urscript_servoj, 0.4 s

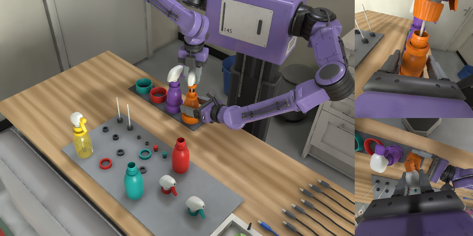R joints 120 35 70 122 83 90 -141, 376 -69 198, 0 0 -100, -26 97 0, 29. L joints 88 32 53 104 35 -34 49, 376 -73 77, -18 -95 -26, -98 19 0, 70. Torso joints 807. Base. Camera 1284 444 945, -63 -40 -67, -54 84 0
servoj([2.0883, 0.6047, 1.2183, 2.1326, 1.4497, 1.5717, -2.4549]) # right
rq_move(178) # right
servoj([1.5305, 0.5510, 0.9259, 1.8191, 0.6115, -0.5983, 0.8505]) # left
rq_move(64) # left
set_torso([0.807])
set_base([0.000, 0.000, 0.0000])

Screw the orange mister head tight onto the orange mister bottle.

servoj([2.0577, 0.5995, 1.1953, 2.1422, 1.4189, 1.5322, -2.4228]) # right
rq_move(204) # right
servoj([1.5317, 0.5507, 0.9248, 1.8172, 0.6117, -0.6019, 0.8540]) # left
rq_move(77) # left
set_base([0.000, 0.000, -0.0003])
